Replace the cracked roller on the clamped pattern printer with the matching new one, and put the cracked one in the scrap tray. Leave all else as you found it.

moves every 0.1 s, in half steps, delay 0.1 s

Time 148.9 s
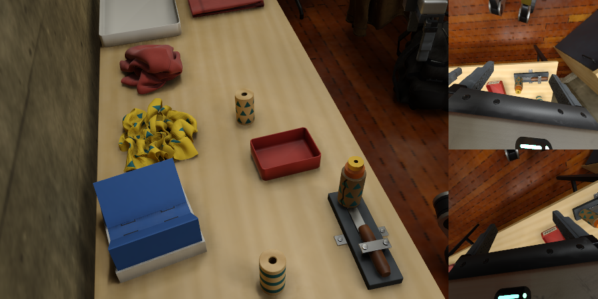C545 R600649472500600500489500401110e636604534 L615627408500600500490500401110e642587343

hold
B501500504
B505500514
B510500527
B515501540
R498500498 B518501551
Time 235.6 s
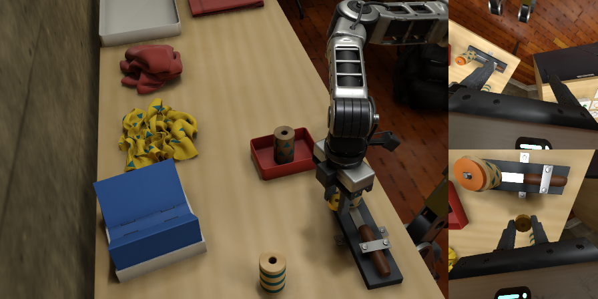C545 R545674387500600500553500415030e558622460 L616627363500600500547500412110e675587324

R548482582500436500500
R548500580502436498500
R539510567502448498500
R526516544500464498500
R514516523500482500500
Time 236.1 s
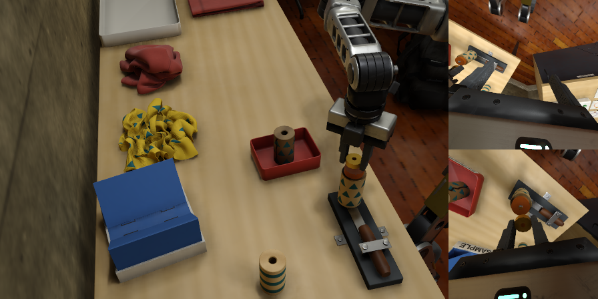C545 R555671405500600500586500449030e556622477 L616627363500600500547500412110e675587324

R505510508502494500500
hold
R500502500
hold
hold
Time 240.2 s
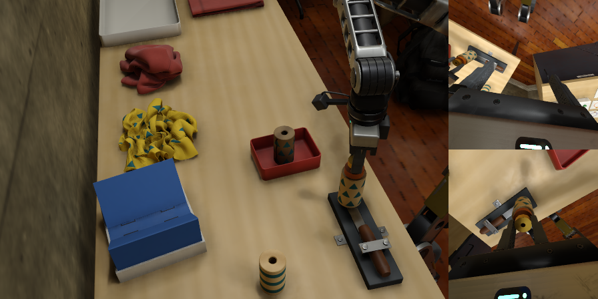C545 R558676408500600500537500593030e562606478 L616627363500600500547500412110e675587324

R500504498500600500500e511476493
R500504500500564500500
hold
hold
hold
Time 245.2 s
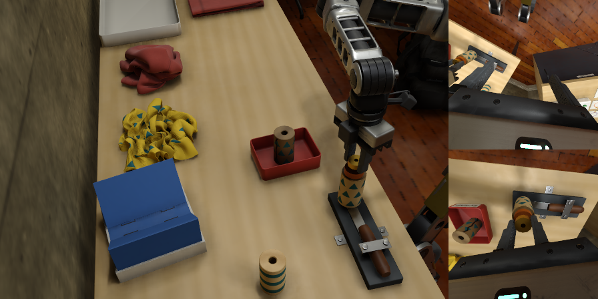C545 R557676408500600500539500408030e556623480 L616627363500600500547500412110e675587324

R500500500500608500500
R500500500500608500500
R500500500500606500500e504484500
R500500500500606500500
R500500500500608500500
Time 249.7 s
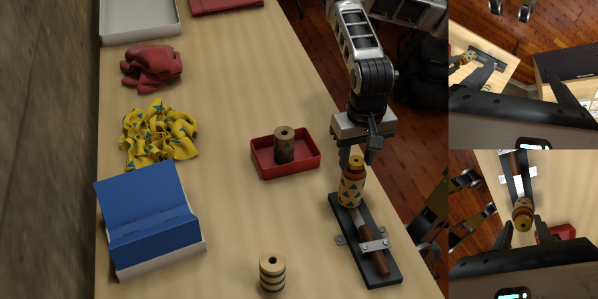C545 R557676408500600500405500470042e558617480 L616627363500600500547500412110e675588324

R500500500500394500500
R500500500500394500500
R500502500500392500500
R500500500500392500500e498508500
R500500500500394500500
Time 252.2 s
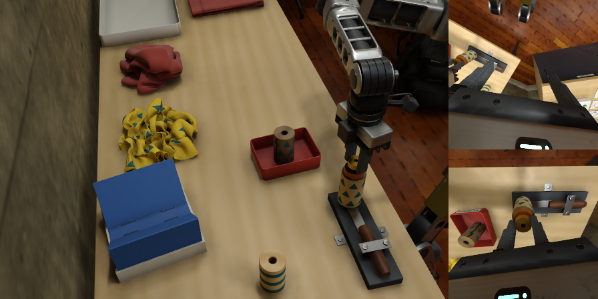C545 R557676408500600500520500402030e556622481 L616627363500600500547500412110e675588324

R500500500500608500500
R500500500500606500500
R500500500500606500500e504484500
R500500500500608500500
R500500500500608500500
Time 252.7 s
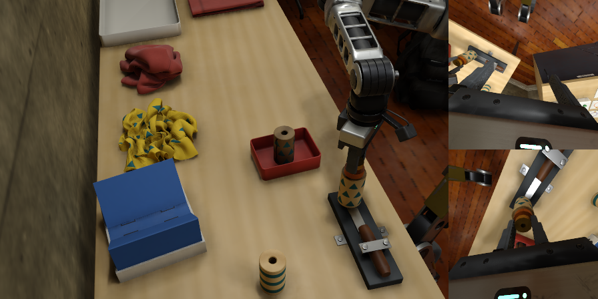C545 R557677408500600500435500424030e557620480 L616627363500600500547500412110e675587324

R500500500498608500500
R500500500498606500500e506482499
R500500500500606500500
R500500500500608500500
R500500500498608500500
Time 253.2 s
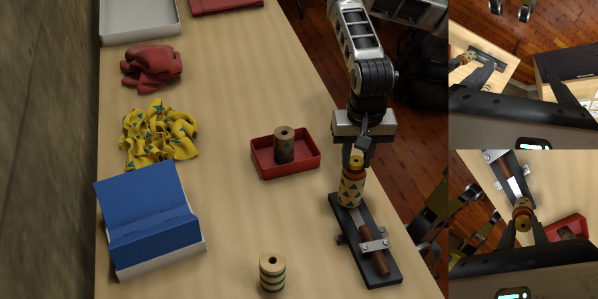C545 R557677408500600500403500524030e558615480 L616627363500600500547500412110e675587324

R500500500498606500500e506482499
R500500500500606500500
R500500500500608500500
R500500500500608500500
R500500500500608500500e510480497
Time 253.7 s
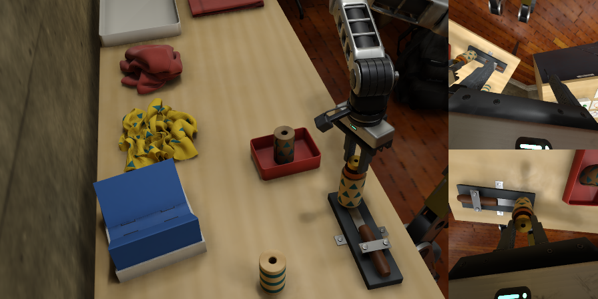C545 R557677408500600500468500595030e560611479 L616627363500600500547500412110e675587324

R500500500498608500500
R500500500498606500500
R500500500500606500500
R500500500500606500500
R500500500498600500500e512476495
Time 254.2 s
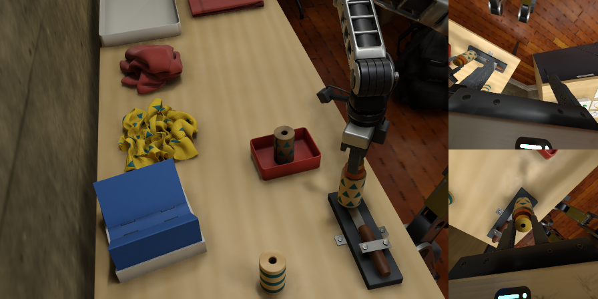C545 R557677408500600500555500583030e562607479 L616627363500600500547500412110e675588324

R500500500498564500500
hold
hold
hold
R500500500500500500512
hold
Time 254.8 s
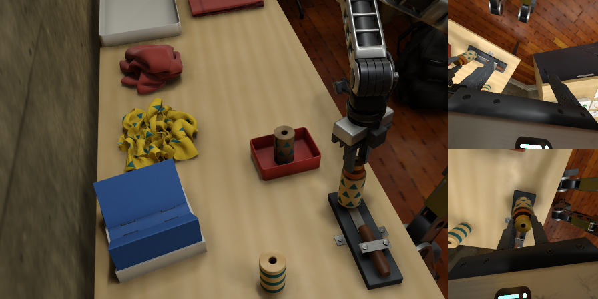C545 R557677408500600500582500557030e563603478 L616627363500600500547500412110e675587324

hold
hold
R500500500500476500500
R500500500500432500500
R498500500500404500500
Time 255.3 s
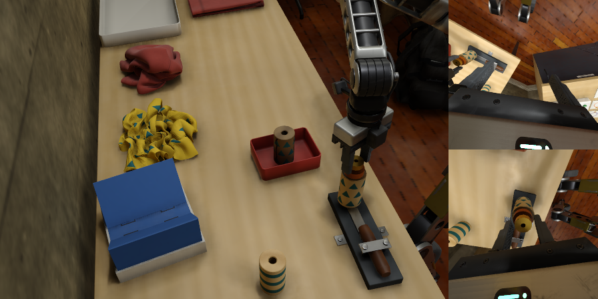C545 R557677408500600500573500568042e563605478 L616627363500600500547500412110e675587324

R498500500498396500500
R500500500498394500500
R502500500500392502500e494514503
R500500500500392502500
R500500500500392500500
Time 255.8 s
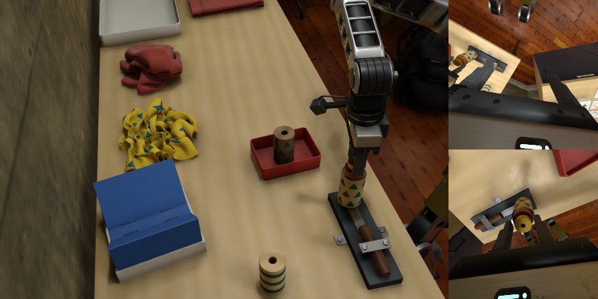C545 R557677408500600500494500600042e560609480 L616627363500600500547500412110e675588324

R500500500500394500500
R500500500500394500500
R500500500500392500500e496510500
R500500500500392500500
R500500500500394502500
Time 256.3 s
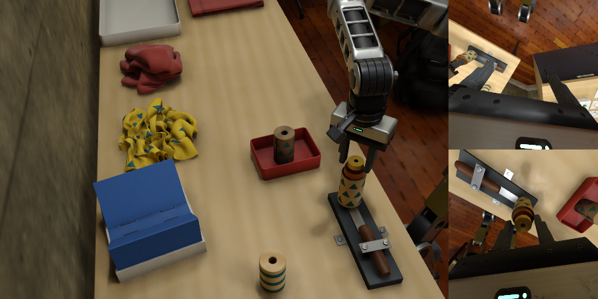C545 R557677408500600500412500548042e559614480 L616627363500600500547500412110e675587324

R500502500500394500500
R500500500500392500500
R500500500500392500500e496512502
R500500500500394500500
R500500500500394500500
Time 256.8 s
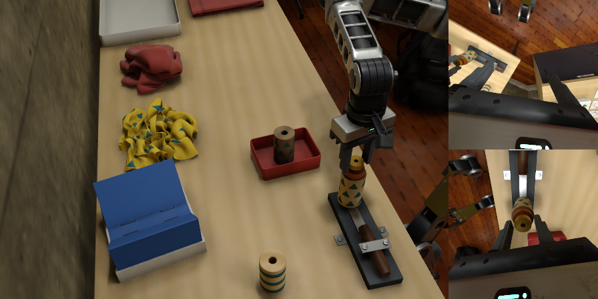C545 R557677408500600500413500451042e557618481 L616627363500600500547500412110e675587324

R500500500500394500500
R500500500500392500500e498508498
R500500500500392502500
R500500500500394502500
R500500500500394500500
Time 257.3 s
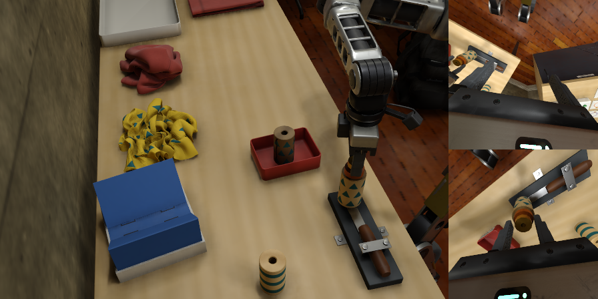C545 R557677408500600500495500400042e556622481 L616627363500600500547500412110e675587324

R500500500500392500500e498508498
R500500500500392500500
R500500500500394500500
R500502500500418500500
R500500500500460500500
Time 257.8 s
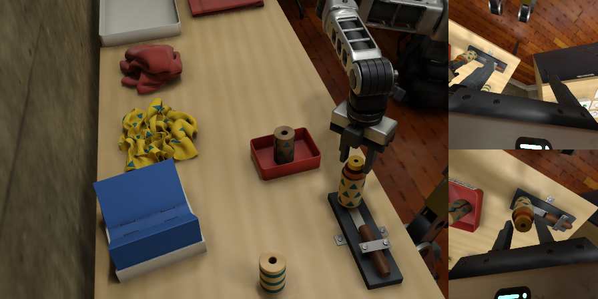C545 R557677408500600500586500449042e556625481 L616627363500600500547500412110e675587324

hold
R500500500
hold
R500500500500500500460
R500500500500500500460
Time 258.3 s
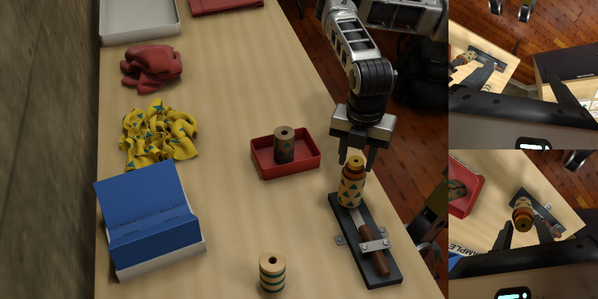C545 R557677408500600500590500457041e555626481 L616627363500600500547500412110e675587324

R500500500500500500470
hold
R500500500500524500500
R500500500500568500500e504484500
R500500500502596500500
R500500500502606500500
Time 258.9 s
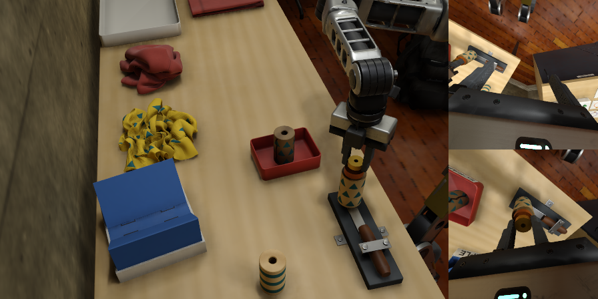C545 R557677408500600500572500430030e556623481 L616627363500600500547500412110e675588324

R500500500500608500500
R500500500500606500500
R500500500500606500500
R500500500500608500500e504484500
R500500500500608500500
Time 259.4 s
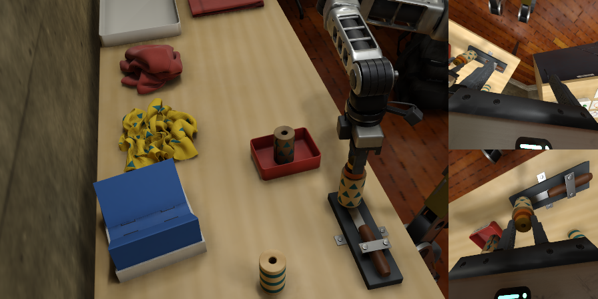C545 R557677408500600500490500400030e556622481 L616627363500600500547500412110e675588324

R500500500500606500500
R500500500500606500500
R500500500500608498500e504484500
R500500500500608498500
R500500500500608500500
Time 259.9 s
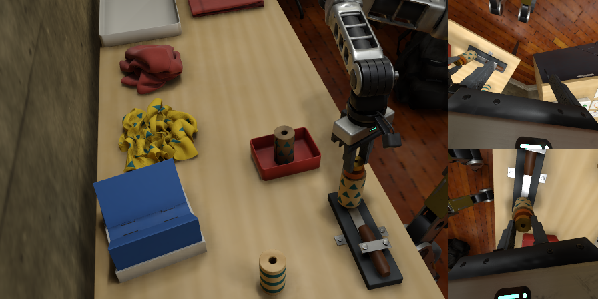C545 R557677408500600500411500455030e557618480 L616627363500600500547500412110e675587324

R500500500500606500500
R500500500500606500500e506484499
R500500500500608500500
R500500500500608500500
R500500500500606500500
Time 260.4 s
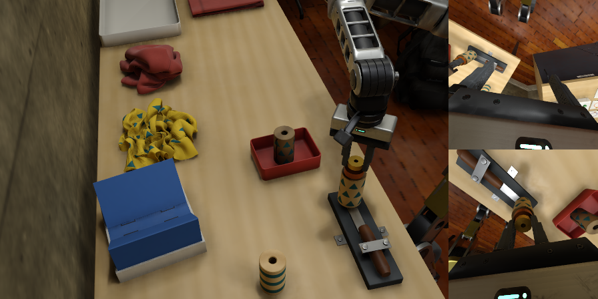C545 R557677408500600500420500560030e559614480 L616627363500600500547500412110e675588324

R500500500498608500500e508480499
R500500500498608500500
R500500500498606500500
R500500500498606500500
R500500500498608500500e510478497
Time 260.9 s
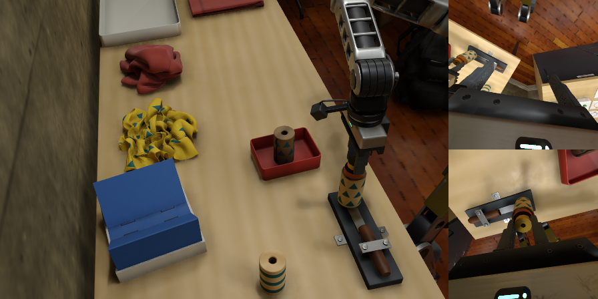C545 R557677408500600500498500600030e560610479 L616627363500600500547500412110e675588324

R500500500498608500500
R500500500498606500500
R500500500498582500500
R500500500498540500500
hold
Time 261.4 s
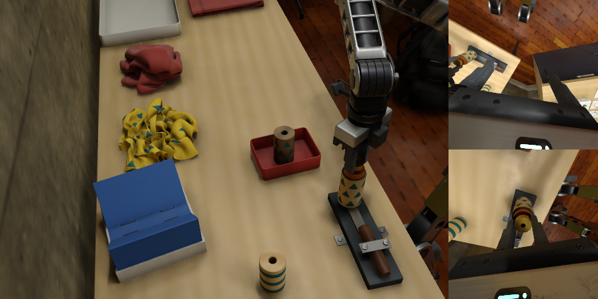C545 R557677408500600500579500561030e563605478 L616627363500600500547500412110e675587324

R500500500498502500500
hold
hold
R500500500500500500512
hold
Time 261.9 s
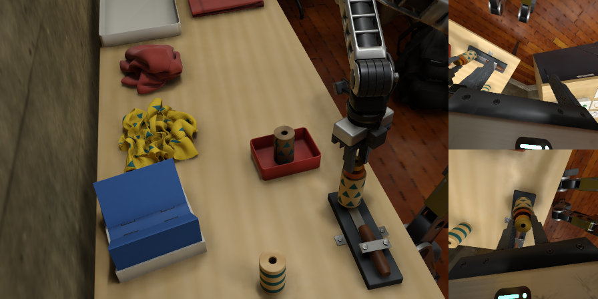C545 R557677408500600500582500557033e563605478 L616627363500600500547500412110e675587324

hold
hold
R500500500498476500500
R500500500498434500500
R500500500500406500500e492514503
R500500500500398500500
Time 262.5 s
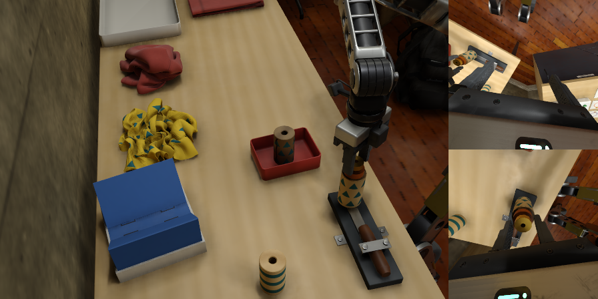C545 R557677408500600500567500574042e562606479 L616627363500600500547500412110e675587324

R500500500500396502500
R500502500500394502500
R500500500500396500500
R500500500500396500500
R500500500500396500500e496512500
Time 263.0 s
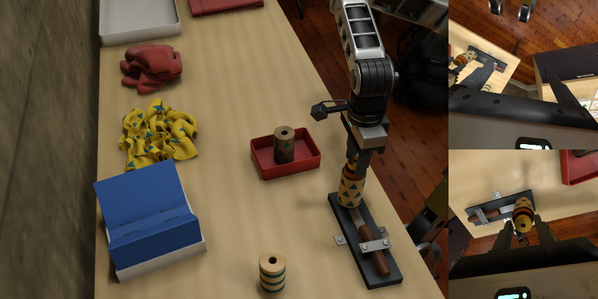C545 R557677408500600500467500595042e559612480 L616627363500600500547500412110e675587324

R500500500500396500500
R500500500500396500500
R500500500500396500500
R498500500500396502500
R500500500500396500500e498506500
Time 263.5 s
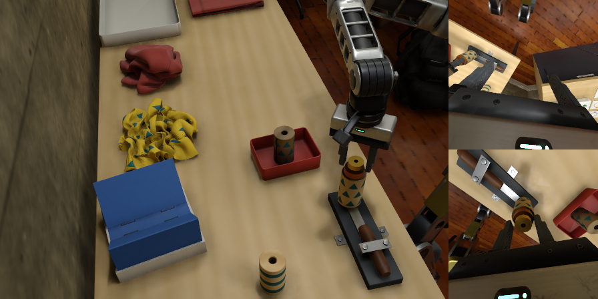C545 R557677408500600500406500535042e558616480 L616627363500600500547500412110e675587324

R500500500500396500500
R500500500500396500500
R500502500500396500500
R500500500500396500500
R500500500500396500500
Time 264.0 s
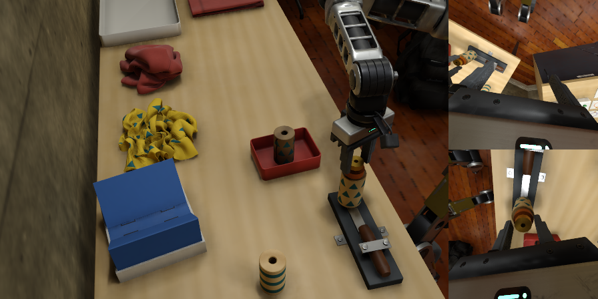C545 R557677408500600500419500441042e557619480 L616627363500600500547500412110e675587324

R500500500500394500500e498506500
R500500500500396500500
R500500500500396500500
R500500500500396500500
R500500500500396500500
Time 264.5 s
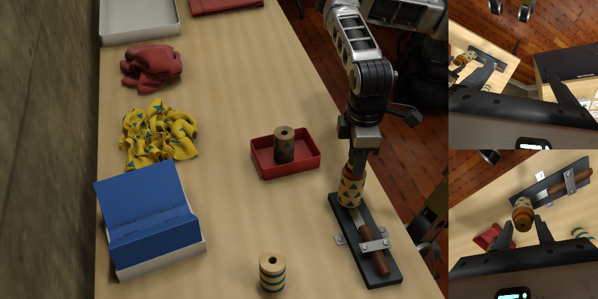C545 R557677408500600500504500400042e556622481 L616627363500600500547500412110e675587324

R500500500500418500500
R500500500500460500500
hold
R500500500
hold
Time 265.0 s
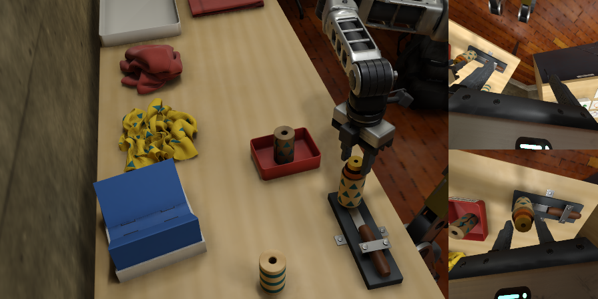C545 R557677408500600500557500418042e556625480 L616627363500600500547500412110e675587324

R500500500500500500460
R500500500500500500460
R500500500500500500460
R500500500500500500490
R500500500500526500490e502490500
R500500500500568500490
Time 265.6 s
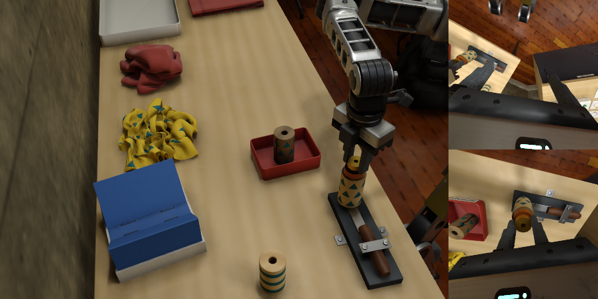C545 R557677408500600500557500418030e556625480 L616627363500600500547500412110e675587324

R500500500500598500500
R500500500500608500500
R500500500500610500500e504484500
R500500500500610500500
R500500500500610500500
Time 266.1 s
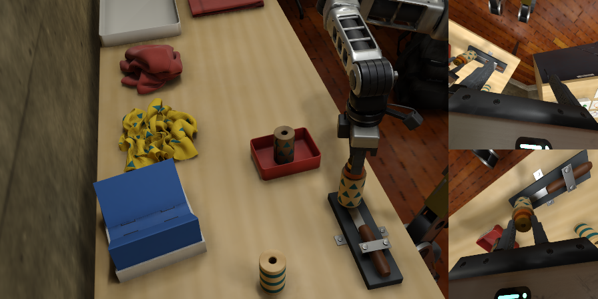C545 R557677408500600500476500403030e556621481 L616627363500600500547500412110e675587324

R500500500500608500500
R500500500500608500500e504486502
R500500500500610500500
R500500500500610500500
R500500500500610500500e506482499
